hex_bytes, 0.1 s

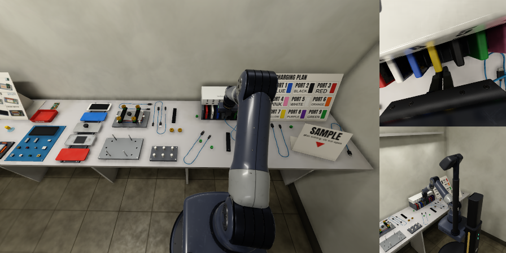R 224 712 634, 1 99 15, 100 0 -2, 6. Base. Head 0 52. Camera 1541, 0 79 61, 100 0 0

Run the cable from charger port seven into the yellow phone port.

800800800800800800DA8800800800800800
